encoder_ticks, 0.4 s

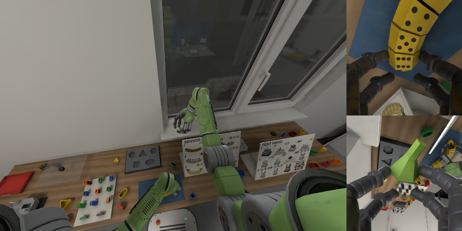R joints 0 10 64 38 140 158 -80, 547 -88 336, -13 43 -89, -92 -38 -5, 36, tips 18 -25 147, 18 27 147, -18 17 145, -18 -18 145. L joints -45 -20 14 95 155 91 53, 302 -32 43, 13 -18 -98, 82 58 0, 38, tips 19 26 147, 18 -28 146, -18 -22 146, -18 23 145. Torso joints 835. Base. Camera 113 -8 922, 68 -7 -73, -10 -100 0
2046,2160,2775,2480,3639,3847,1138,36,18,-25,147,18,27,147,-18,17,145,-18,-18,145,1541,1818,2206,3128,3815,3078,2649,38,19,26,147,18,-28,146,-18,-22,146,-18,23,145,835,0,0,2048

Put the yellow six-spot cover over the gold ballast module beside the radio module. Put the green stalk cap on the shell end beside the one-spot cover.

2046,2160,2775,2480,3639,3847,1138,21,18,-21,146,17,21,146,-18,18,145,-18,-18,145,1541,1819,2204,3126,3817,3073,2650,48,19,32,147,18,-33,146,-18,-28,146,-18,28,145,835,0,0,2048
